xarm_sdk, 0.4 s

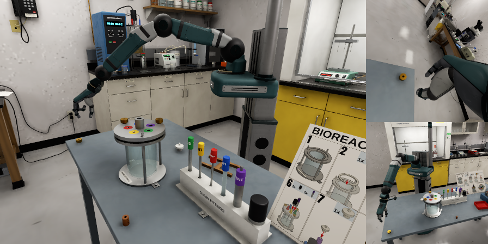R 777 125 125, 0 -1 -100, 99 16 -1, 25, tips 15 19 124, 15 74 125, 6 43 74. Base. Camera 205 1105 478, 7 -93 -35, -100 -8 1
arm.set_servo_cartesian([776.5, 125.0, 124.9, -179.7, 0.3, 99.1])
arm.set_gripper_position(224)
arm.move_thumb(15.0, 18.7, 123.9)
arm.move_index(14.9, 74.5, 125.1)
arm.move_middle(6.5, 43.5, 74.2)
base.move(0.0, 0.0, 0.0)

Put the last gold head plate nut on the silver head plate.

arm.set_servo_cartesian([795.7, 169.8, 69.8, -180.3, 0.4, 102.1])
arm.set_gripper_position(223)
arm.move_thumb(15.2, 18.4, 123.9)
arm.move_middle(6.3, 43.3, 74.0)
base.move(0.1, 0.0, 0.0)
